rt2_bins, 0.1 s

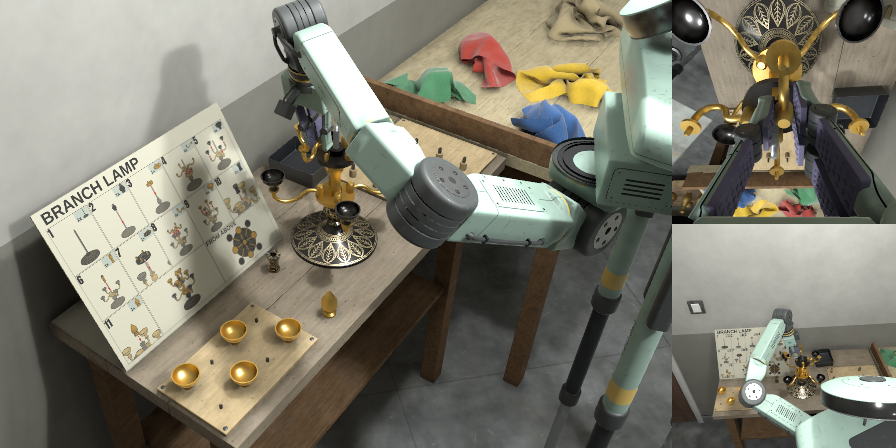R 682 -56 250, -7 -22 -97, 93 -37 1, 15. Base. Camera 405 1016 981, 17 -75 -64, -97 -24 2

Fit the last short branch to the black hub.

0 128 128 127 128 128 128 240 128 128 128
